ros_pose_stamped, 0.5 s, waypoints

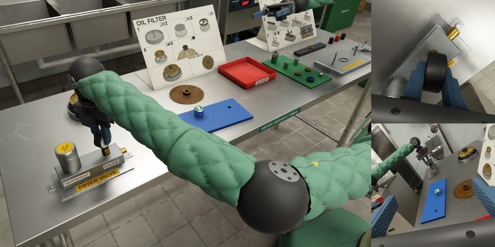R 656 -127 280, 27 96 -7, 91 -28 -31, 110. L 772 689 112, 0 0 -100, -98 -20 0, 24. Base. Camera 221 1031 657, 46 -63 -63, -80 -59 1
right_pose: {position: {x: 0.6561, y: -0.1269, z: 0.2803}, orientation: {x: -0.647, y: -0.343, z: -0.472, w: 0.491}}
right_gripper: {position: 0.1100}
left_pose: {position: {x: 0.7718, y: 0.6886, z: 0.1116}, orientation: {x: -0.776, y: 0.631, z: -0.001, w: 0.001}}
left_gripper: {position: 0.0235}
base: {forward: 0.0000, left: 0.0000, turn_left: 0.000}

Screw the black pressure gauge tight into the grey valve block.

right_pose: {position: {x: 0.6564, y: -0.1272, z: 0.2800}, orientation: {x: -0.647, y: -0.342, z: -0.472, w: 0.491}}
left_pose: {position: {x: 0.7714, y: 0.6867, z: 0.1112}, orientation: {x: -0.351, y: 0.936, z: -0.001, w: 0.000}}
left_gripper: {position: 0.0000}
base: {forward: 0.0000, left: -0.0001, turn_left: 0.000}
